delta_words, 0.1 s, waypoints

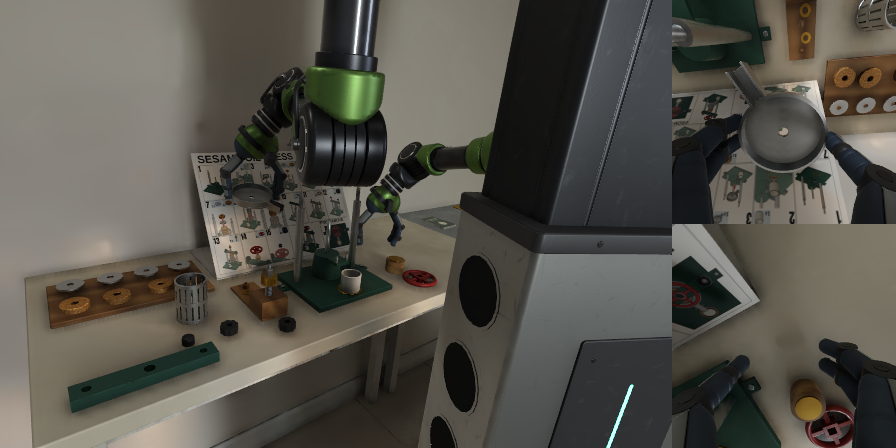R 139 365 999, -4 99 14, 96 0 26, 76, tips 0 -47 146, 12 46 147, -12 46 147. L -170 218 845, -13 97 23, -90 -1 -45, 84, tips 0 51 145, 12 -51 146, -12 -50 146. Base. Camera 1242, 2 31 95, 100 -8 0

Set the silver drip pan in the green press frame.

R right 0 tipaway 0 open 1t500500500i500501500m500501500 L right 56 away 33 tipnear 5 cw 11 tipright 2 close 16t500488500i500511500m500510500 B500500500
